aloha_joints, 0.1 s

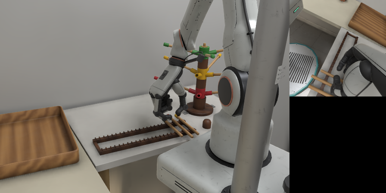R joints 26 20 122 8 64 -131, 407 -111 69, -25 -19 -95, 26 93 -25, 5, tips 24 47 155, 26 86 156, 9 62 105, -14 58 94, -31 55 85. Torso joints 539. Base. Camera -327 658 617, 70 -59 -40, -64 -77 2
[0.454, 0.354, 2.128, 0.141, 1.112, -2.282, 0.04, 0.024, 0.047, 0.155, 0.026, 0.086, 0.156, 0.009, 0.062, 0.105, -0.014, 0.058, 0.094, -0.031, 0.055, 0.085, 0.539, 0.000, 0.000, 0.000]

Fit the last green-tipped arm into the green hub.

[0.451, 0.396, 2.137, 0.180, 1.045, -2.291, 0.04, 0.024, 0.047, 0.155, 0.025, 0.086, 0.156, 0.009, 0.062, 0.105, -0.014, 0.058, 0.094, -0.030, 0.055, 0.085, 0.539, 0.000, 0.000, 0.000]
